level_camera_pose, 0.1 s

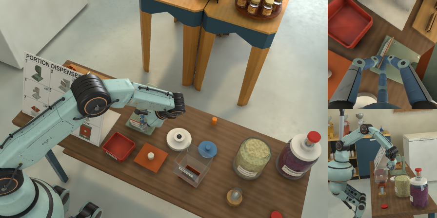R -72 1142 731, -51 84 19, 41 5 91, 0, tips 0 -10 146, 5 4 146, -6 4 146. Base. Camera 1203, 1 82 58, 100 -2 0
R482786433449584519541505591000t500500500i500500500m500500500 B500500500

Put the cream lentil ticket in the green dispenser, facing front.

Rt500513493i485491490m514491490
